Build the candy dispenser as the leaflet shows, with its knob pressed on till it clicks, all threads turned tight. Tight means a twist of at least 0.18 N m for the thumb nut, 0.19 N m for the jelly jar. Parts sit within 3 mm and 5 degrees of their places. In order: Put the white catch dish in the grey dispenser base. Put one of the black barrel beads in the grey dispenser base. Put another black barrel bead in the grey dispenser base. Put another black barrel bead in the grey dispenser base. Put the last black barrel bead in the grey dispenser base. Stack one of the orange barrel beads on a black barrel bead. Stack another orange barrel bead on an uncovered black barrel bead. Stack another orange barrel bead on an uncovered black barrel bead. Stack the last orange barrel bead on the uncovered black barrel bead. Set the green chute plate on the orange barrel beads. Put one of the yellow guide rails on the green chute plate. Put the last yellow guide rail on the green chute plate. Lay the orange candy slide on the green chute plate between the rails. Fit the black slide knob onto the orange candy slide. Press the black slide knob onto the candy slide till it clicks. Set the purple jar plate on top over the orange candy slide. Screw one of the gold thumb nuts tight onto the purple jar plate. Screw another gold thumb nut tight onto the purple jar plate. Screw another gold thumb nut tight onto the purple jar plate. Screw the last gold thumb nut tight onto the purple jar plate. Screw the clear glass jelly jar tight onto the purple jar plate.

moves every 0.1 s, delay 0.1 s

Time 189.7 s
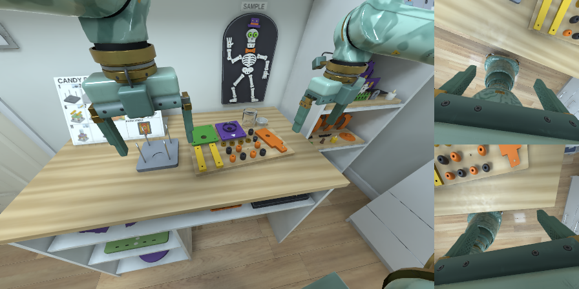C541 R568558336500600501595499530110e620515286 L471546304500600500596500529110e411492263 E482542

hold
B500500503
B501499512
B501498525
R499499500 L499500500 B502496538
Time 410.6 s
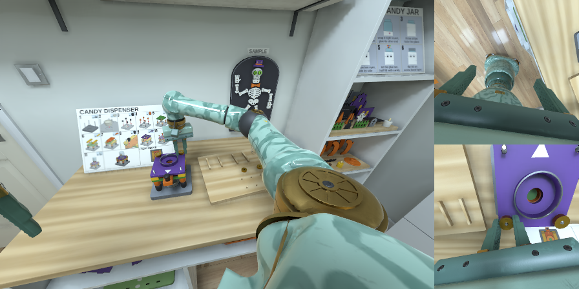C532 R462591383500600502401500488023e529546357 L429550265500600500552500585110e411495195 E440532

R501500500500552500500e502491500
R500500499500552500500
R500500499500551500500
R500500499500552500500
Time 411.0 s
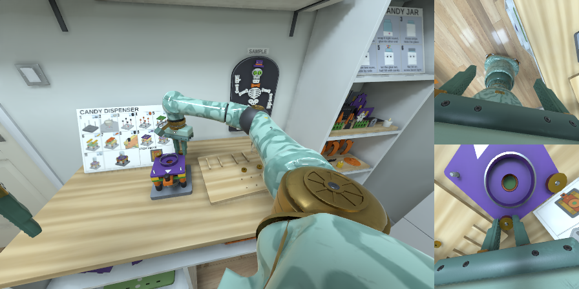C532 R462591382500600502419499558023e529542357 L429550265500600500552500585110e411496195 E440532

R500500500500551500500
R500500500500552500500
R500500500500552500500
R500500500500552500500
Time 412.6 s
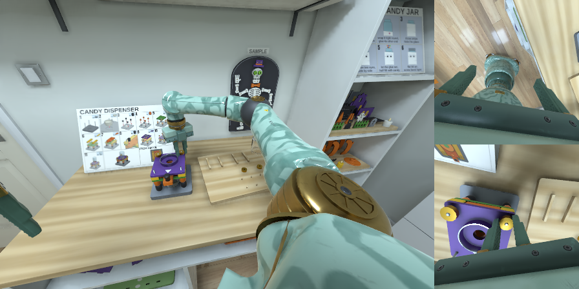C532 R462591382501600501588499547023e530536357 L429550265500600500552500585110e411495195 E440532

R500501500500533501500
R500501500500521501500
R501501500500509500500
hold
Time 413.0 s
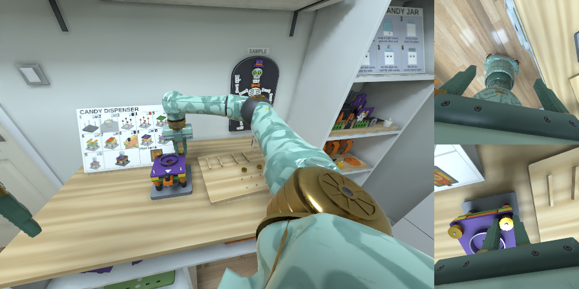C532 R462591382500600501598500519024e530535357 L429550265500600500552500585110e411495195 E440532

hold
R501500501500501500510
R501500501500501500508
hold
R500500500
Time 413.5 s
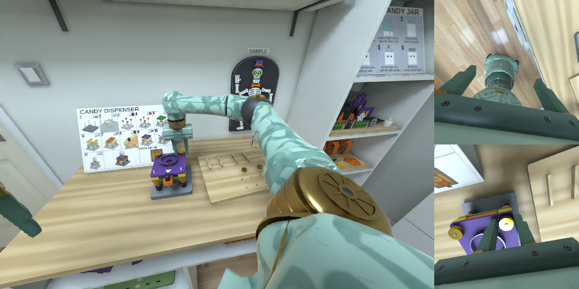C532 R463591382500600501598500518032e530535357 L429550265500600500552500585110e411495195 E440532

R500497499
R503486499500499500500
R509475499500497500500
R525479498500492500500
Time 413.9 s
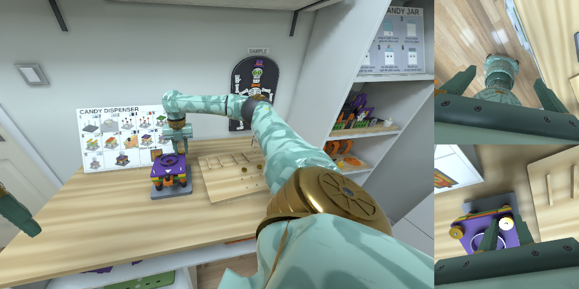C532 R463588382500600501598500519032e532534356 L429550265500600500552500585110e412495195 E440532

R541491498500486500500
R550505498499483500500
R551513498499482500500
R551517498499482500500
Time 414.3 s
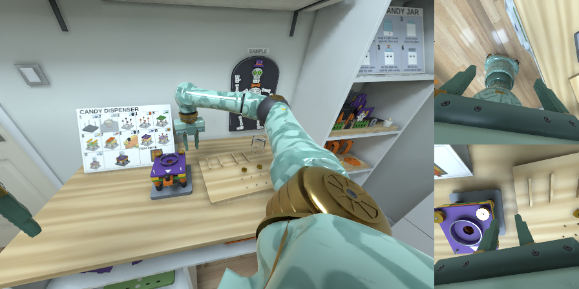C532 R479586381500600501593500537032e549537355 L429550265500600500552500585110e411495195 E440532

R552517497500482500500
R552517497500482500500
R552517497500482499500
R551517498499482499500
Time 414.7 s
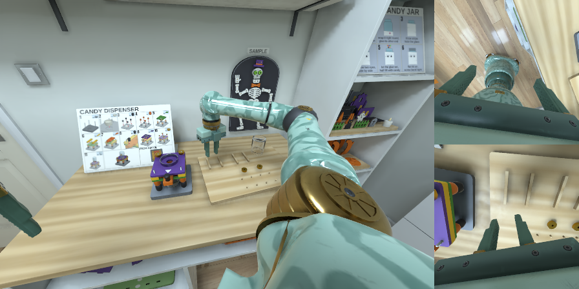C532 R501593380499600501580500560032e568544348 L429550265500600500552500585110e411495195 E440532

R551516498499482499500e538516477 Le500500501
R550516498500482500500
R548516498500483500500
R541514498500486499500
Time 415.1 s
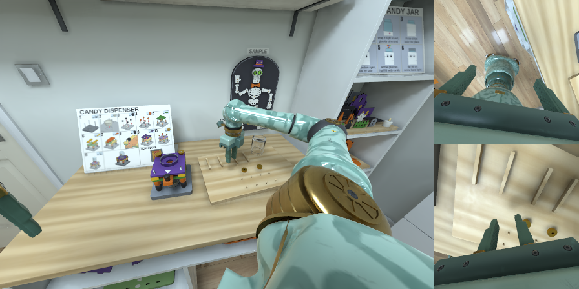C532 R521600379499600500562500578032e583550338 L429550265500600500552500585110e411496195 E440532

R531510498500489499500
R517505499
R506501500500498500500
hold
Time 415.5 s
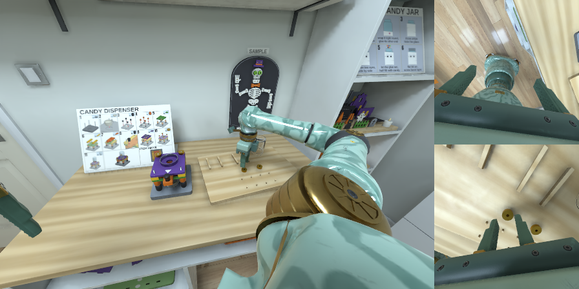C532 R532604378500600500551500586032e588553333 L429550265500600500552500585110e411496195 E440532

hold
R500511500501499499500e499507499
R501522500501498499500
R501524500501498500500
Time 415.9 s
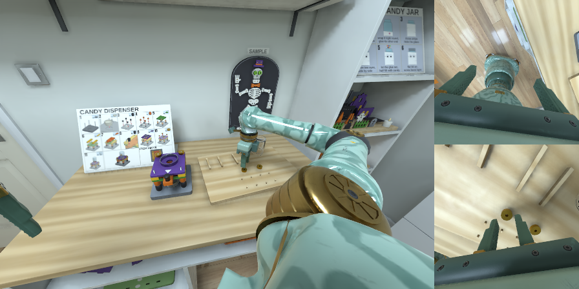C532 R532607378501600500550499586032e588555333 L429550265500600500552500585110e411496195 E440532

R501519500
R500510499
hold
hold
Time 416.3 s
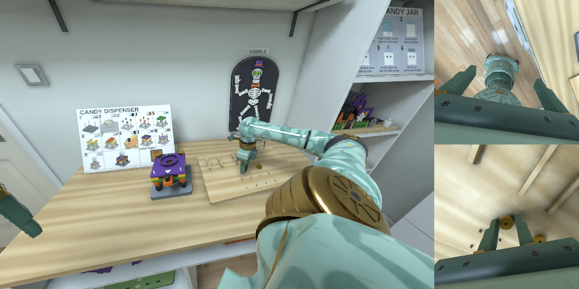C532 R532614378501600501549499587032e588556333 L429550265500600500552500585110e411496195 E440532

R500499500
R500499500500500500484
hold
hold
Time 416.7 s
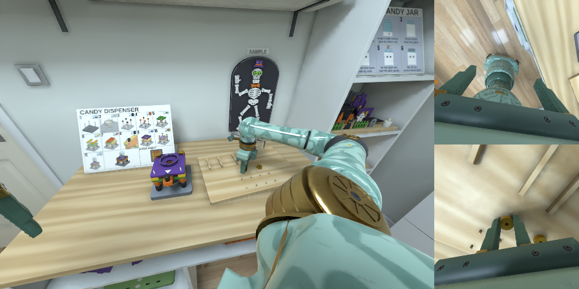C532 R532614378501600501549499587025e588555333 L429550265500600500552500585110e411496195 E440532

hold
R500491499
R499475499500499500500
R490464495500496500500e497492505
R477462489500490500500e488491513
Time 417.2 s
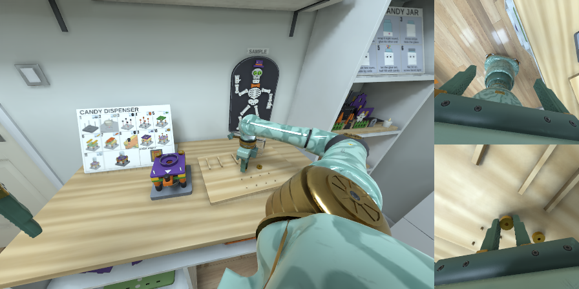C532 R531605378500600501547499588025e588553333 L429550265500600500552500585110e411496195 E440532

R464468484499485500500e483489518
R457478481499482500500e477488521
R454486479499480500500e474488522
R454488479500480500500
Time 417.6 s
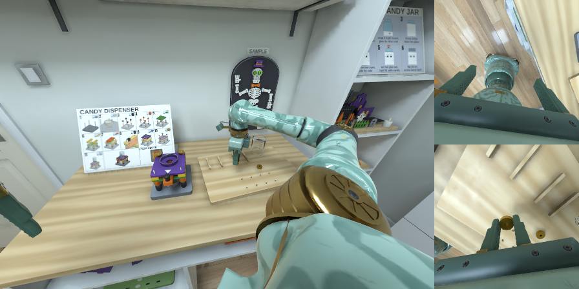C532 R517596372501600501528499596025e579549341 L429550265500600500552500585110e411496195 E440532

R454489479500480500500
R454489479500480500500
R454488479499480501500
R454488479499480501500
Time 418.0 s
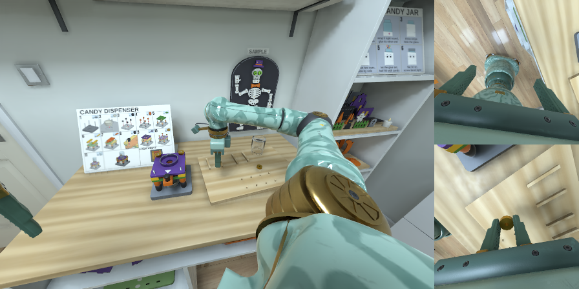C532 R495591362501600501495499600025e565542350 L429550265500600500552500585110e411496195 E440532

R453488480499480501500
R453488480500480501500
R453488479500480501500
R454488479500480500500
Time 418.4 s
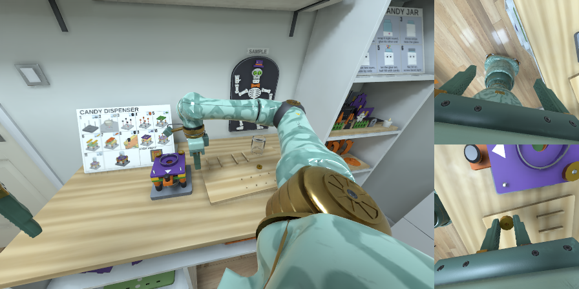C532 R475586354500600501467500594025e546536356 L429550265500600500552500585110e411496195 E440532

R454488479500480500500e452484503
R453488479500480501500
R459493482500483501500
R470502487500487501500
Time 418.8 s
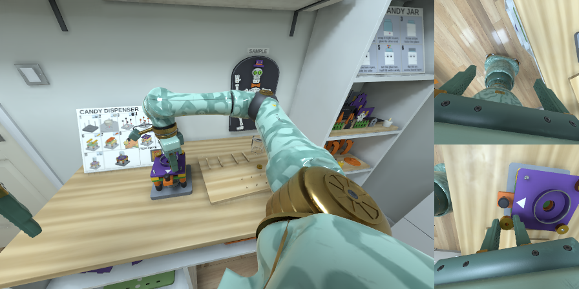C532 R458581347501600500444500583025e527530356 L429550265500600500552500585110e411495195 E440532

R483508493500492501500
R494505497
hold
R501499500
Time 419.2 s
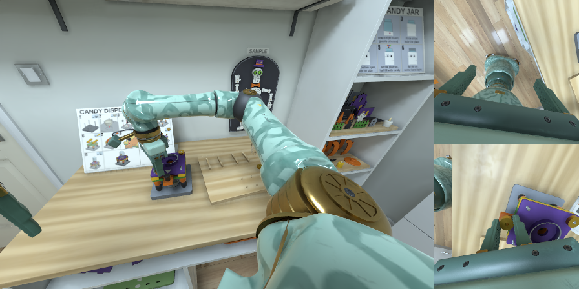C532 R451583344500600500436500577025e522531355 L429550265500600500552500585110e411495195 E440532

hold
R495500505
R486501513
R480502518501500500500
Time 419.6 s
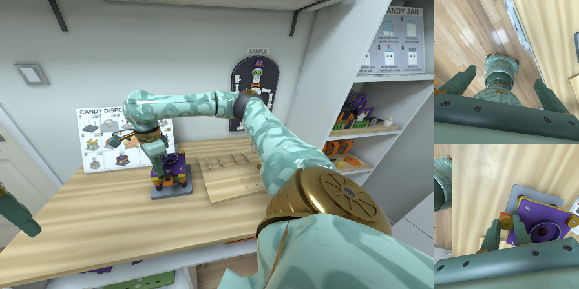C532 R450583346500600500436500577025e520531355 L429550265500600500552500585110e411496195 E440532

R480504517
R485506513502500501500
R493508506
R499509501
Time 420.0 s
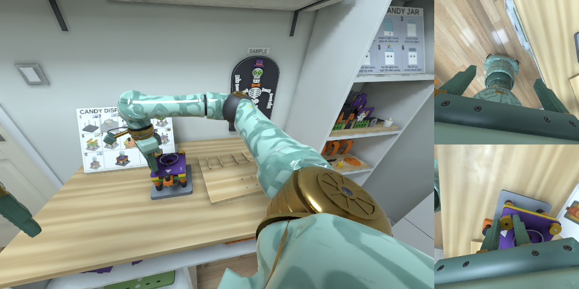C532 R443586352500600502436499577025e514533354 L429550265500600500552500585110e411495195 E440532

R501510499
R500508500
R500505500
R500501500500512500500
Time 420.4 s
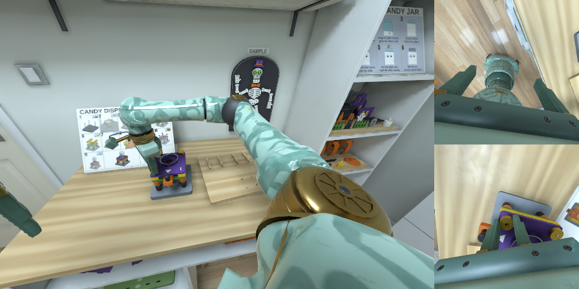C532 R443589352500600502436498577025e514535355 L429550265500600500552500585110e411496195 E440532

R500501500500532500500
R500501500500547500500
R500501500500553500500
R500501500500555500500
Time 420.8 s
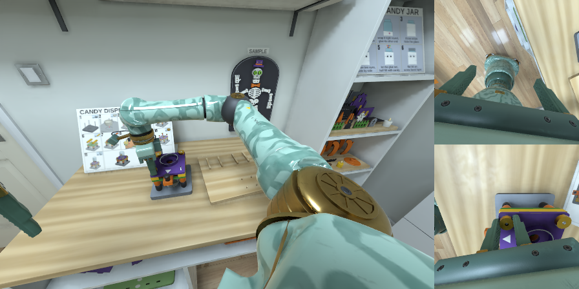C532 R443589353500600502478498598025e514532354 L429550265500600500552500585110e411496195 E440532

R500501500500555500500
R501500500500554500500e499486497
R501500500500554501500
R501500500500554500500
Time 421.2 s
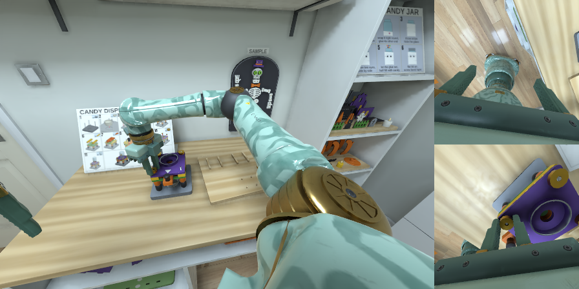C532 R442590353500600501553499585025e514527353 L429550266500600500552500585110e411496195 E440532

R501500500500554500500
R500500500500554500500
R500500500500554500500
R501500500500553500500
